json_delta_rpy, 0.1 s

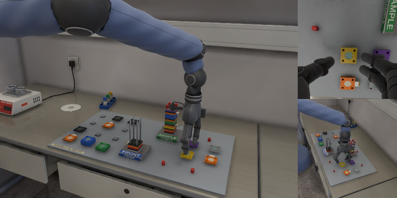R 759 -742 72, 0 0 -100, 92 40 0, 55, tips 0 -40 177, 15 38 178, -15 38 178. Base. Camera 77 -1228 552, 65 68 -34, 73 -68 2

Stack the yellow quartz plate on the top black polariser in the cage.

{"arm": {"position": {"x": 0.5, "y": 0.9, "z": -3.9}, "grip": 0.35, "thumb": {"thumb_x": 0.0, "thumb_y": 1.3, "thumb_z": 0.0}}, "base": {"forward": 0.1, "left": 0.0, "turn_left": 0.0}}
